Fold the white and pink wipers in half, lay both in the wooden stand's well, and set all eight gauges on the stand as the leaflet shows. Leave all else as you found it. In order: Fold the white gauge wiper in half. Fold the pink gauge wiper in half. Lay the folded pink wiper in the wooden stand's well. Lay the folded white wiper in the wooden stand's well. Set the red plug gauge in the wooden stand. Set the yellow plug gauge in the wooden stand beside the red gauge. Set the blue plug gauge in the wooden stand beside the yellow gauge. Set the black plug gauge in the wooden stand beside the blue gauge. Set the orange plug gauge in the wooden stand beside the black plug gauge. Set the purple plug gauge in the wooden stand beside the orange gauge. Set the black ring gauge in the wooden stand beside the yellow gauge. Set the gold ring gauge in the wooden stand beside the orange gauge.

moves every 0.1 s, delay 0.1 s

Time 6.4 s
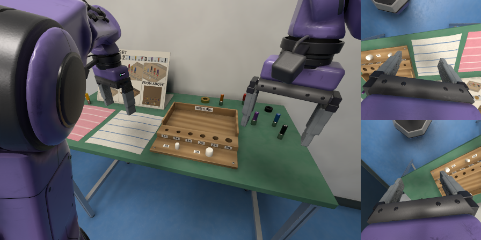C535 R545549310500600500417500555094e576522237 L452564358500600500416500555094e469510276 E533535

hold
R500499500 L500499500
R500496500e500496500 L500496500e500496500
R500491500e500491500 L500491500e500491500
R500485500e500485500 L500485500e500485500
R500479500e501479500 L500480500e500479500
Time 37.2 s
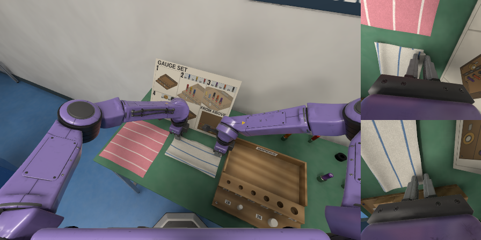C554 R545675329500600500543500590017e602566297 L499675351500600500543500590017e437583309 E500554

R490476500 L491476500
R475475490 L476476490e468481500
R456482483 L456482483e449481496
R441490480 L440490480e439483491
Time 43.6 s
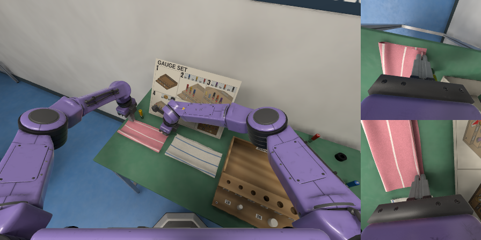C554 R481675356477597511542500591002e557588307 L435675378500600500541500591002e414585304 E500554

hold
hold
R500500500 L500499500
R501500503 L501499502
R503499506 L503498506
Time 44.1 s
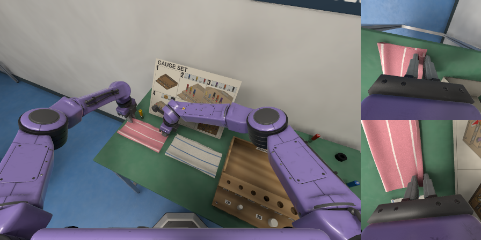C554 R481675356477597511542500591017e558588307 L434675378500600500541500591017e414585304 E500554

R506498512 L506498513
R508495516 L508495517
R507489516 L508489516
R505482511 L505483510
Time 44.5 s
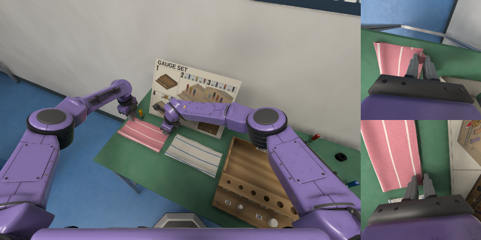C554 R482675358477597511542500591017e558588307 L435675380500600500541500591017e419587306 E500554

R498477496499500498500 L498478497
R490477480498500496500 L490477481500501500500e458477490
R481485461496501491500 L481485463500502500500
R475494448495502488500 L476494449
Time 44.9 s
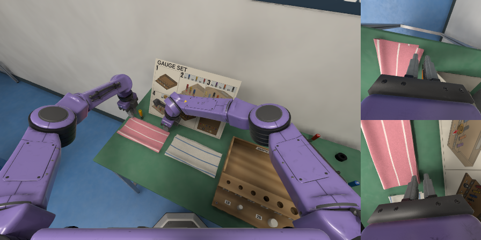C554 R482669359478597510542500591017e557584308 L436669382499600500542500591017e417583305 E500554

R472502440493502485500 L473502442500502500500
R472507439493502485500 L473507441500502500500
R477507449494501487500 L478507450499502499500
R483505462495501490500 L484506462499502499500
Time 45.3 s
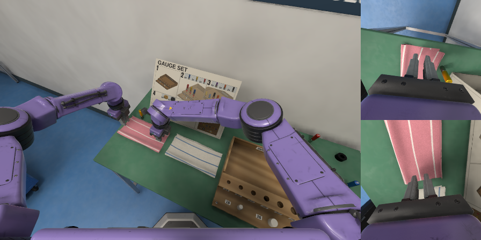C554 R475668343491600504544500590017e550581308 L428668366499600501544500590017e398576297 E500554

R491503478 L491504477e482501485
R496501489
R499501496
hold
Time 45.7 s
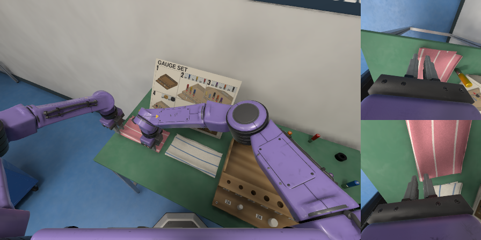C554 R470669334500600500545500589017e542580306 L424669357500600500545500589017e390575291 E500554

hold
R500506500500500500516 L500505500500500500516
R500512501 L500511501
R501519501 L501518501
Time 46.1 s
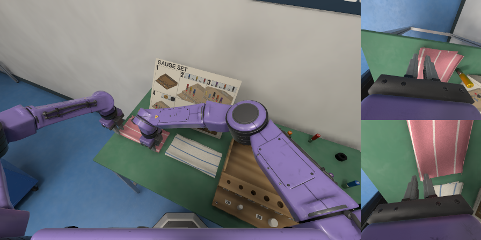C554 R470669333500600500545500589019e542580306 L424669356500600500545500589031e390575291 E500554

R501522501 L501521502
R501520501 L501520501
R500516500 L500515501
R500509500 L500509500
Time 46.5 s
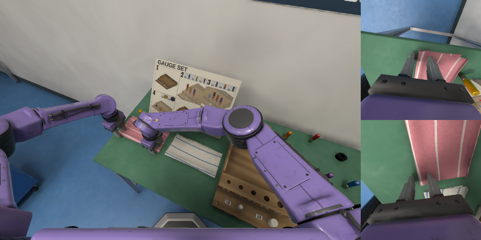C554 R470675333500600500545500589033e541584305 L424675357500600500545500589033e392578292 E500554

hold
hold
L500503500499500501500
hold
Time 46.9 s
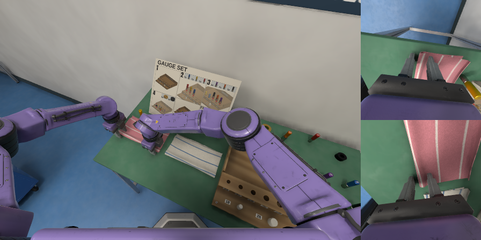C554 R470677334500600501545499589034e540586305 L424677357500600501545499589033e392578293 E500554

hold
L500503500499500500500
R500503500499500500466 L500503500499500500467
hold
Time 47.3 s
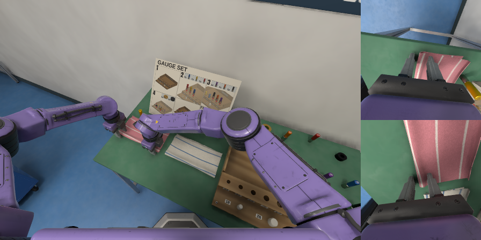C554 R470677334500600501545499589034e540586305 L424677357499600500545500589033e392578293 E500554

hold
hold
hold
R501500502 L499502501
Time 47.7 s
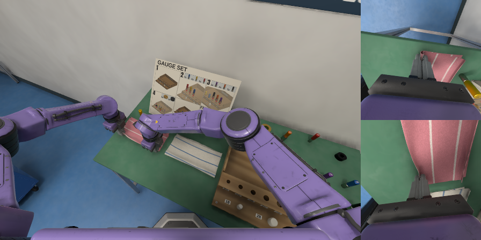C554 R470677334500600500545500589002e539586305 L424676358499600500545500589006e392578294 E500554

R502494504 L500497503
R504482508 L502485507
R505469513 L504471511
R507454516 L507454515e499481499
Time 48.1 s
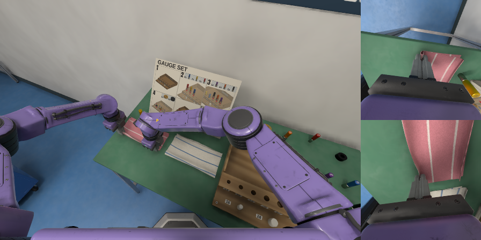C554 R471675334500600500545500589002e541585305 L425675358499600499545501589005e393577293 E500554

R508443516 L508442516
R508436515 L507435515
R507436513 L506436513
R504445510 L504445509e499478497
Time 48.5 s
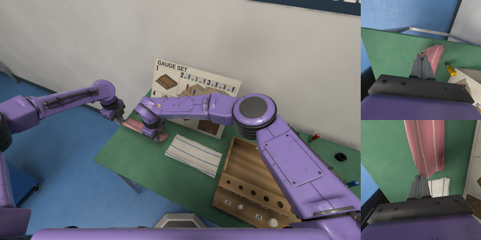C554 R473658340500600500545500589002e544576307 L427658363499600500545500589005e393572293 E500554

R503458507 L503459506e499485497
R501475503 L502475503
hold
hold
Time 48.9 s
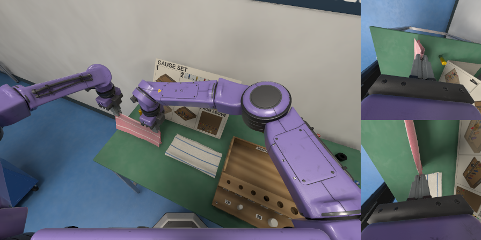C554 R474645342500600500545500589002e547567307 L428645365499600500545501589005e392566293 E500554

R500499500
L500500500
hold
hold
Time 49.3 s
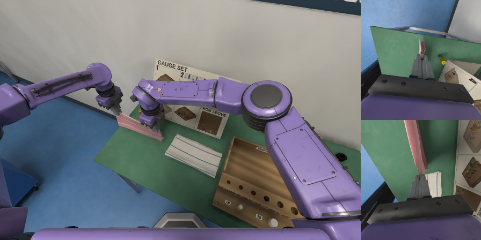C554 R474644342500600500545500589002e547566307 L428644365499600499545501589005e393565293 E500554

hold
hold
hold
hold
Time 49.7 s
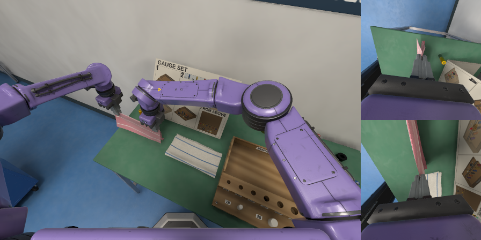C554 R474644342500600500545500589002e547566307 L428644365499600499545501589003e393565293 E500554

hold
hold
hold
hold
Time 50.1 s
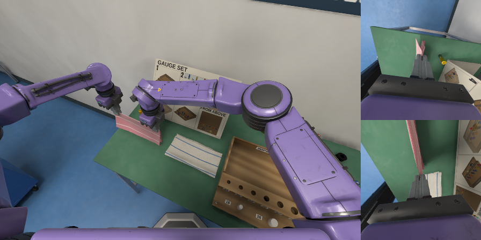C554 R474644342500600500545500589002e547566307 L428644365499600499545501589003e393565293 E500554

hold
hold
hold
hold
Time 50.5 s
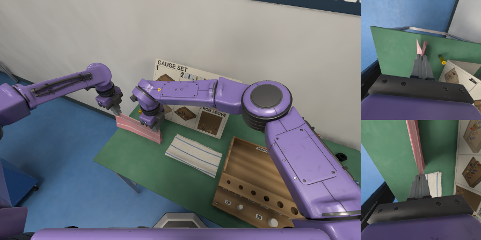C554 R474644342500600500545500589002e547566307 L428644365499600499545501589003e393565293 E500554

hold
hold
hold
hold
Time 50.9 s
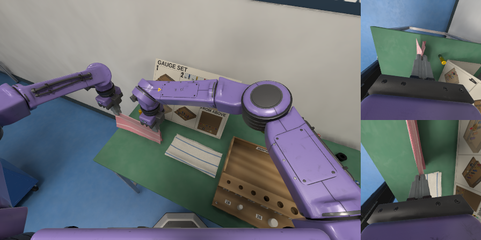C554 R474644342500600500545500589002e547566307 L428644365499600499545501589003e393565293 E500554

hold
hold
hold
hold
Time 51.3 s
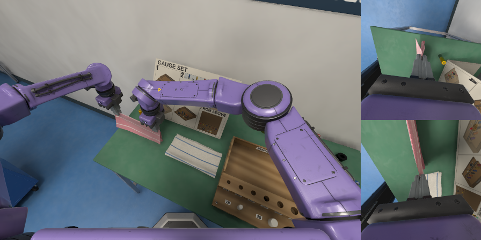C554 R474644342500600500545500589002e547566307 L428644365499600499545501589003e393565293 E500554

R507496498 L506496497501499499500
R514492495500498500500 L513491492501498499500
R528483491500496500500 L526483484501496499500
R540476486500494500500 L538476477501494500500
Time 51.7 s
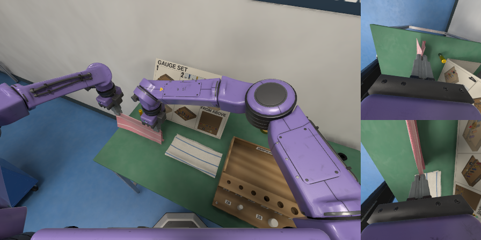C554 R476643341500600500544500590002e549565307 L430643363500600500544500590003e393565292 E500554

R551472483500493500500 L548473470500493500500e502481498
R558473480500492500500 L554473467500492500500e506479500
R562479479499491500500 L558479464499491500500e509483503
R564486478499491499500 L559486463499491500500
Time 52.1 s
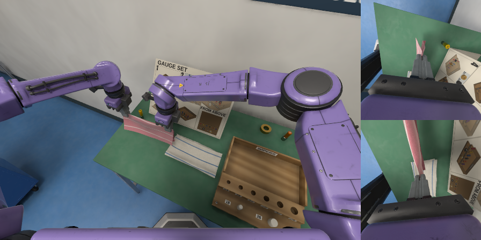C554 R491635336500600501537499593002e564558308 L444635355500600501537499593003e392559291 E500554

R565493478499491499500 L561493461499490500500
R566496477499490499500 L562496461499490500500
R566498477499490500500 L563498461500490499500
R567499477499490500500 L563498460500491499500e531486514
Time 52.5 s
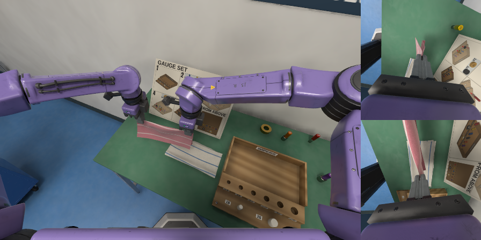C554 R511632330500600501528499596002e584553303 L463633343499600501527500596003e398553294 E500554

R567499477499490500500 L563499460500491499500e535487515
R567499477499490499500 L562499460499490499500e539488515
R567499477499490499500 L562498461499490500500e543485514
R567499477500490499500 L563498461500490500500e547486513
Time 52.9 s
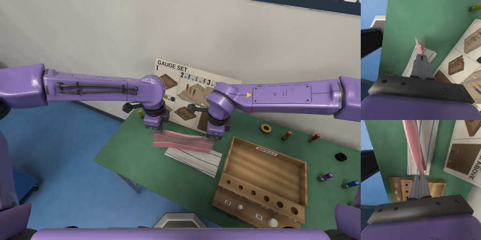C554 R531632323499600501517500598002e603552292 L482632331500600501517499599003e408549298 E500554

R567499477500490499500 L563499460500490500500
R567499477500490499500 L563499460500491499500
R565499477499491499500 L561499462500491499500
R560499479499491499500 L557498464500491499500e551492503
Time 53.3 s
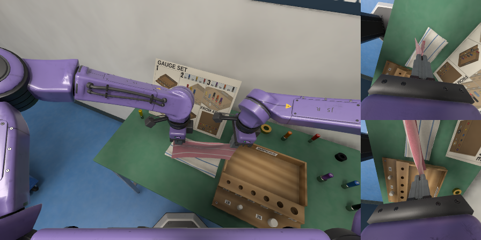C554 R552632316499600501507499600002e620554276 L501632319500600501507499600003e424544302 E500554

R549500482499493499500 L546499470500492499500
R536500487499494499500 L535499478
R521501492 L520500487
hold
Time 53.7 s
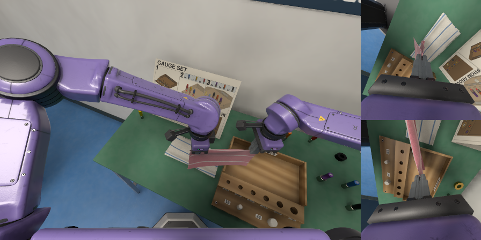C554 R566631311499600501500499600002e630561258 L514632310500600501499499600003e438542303 E500554

hold
R501500500 L500500500500499500500
hold
hold
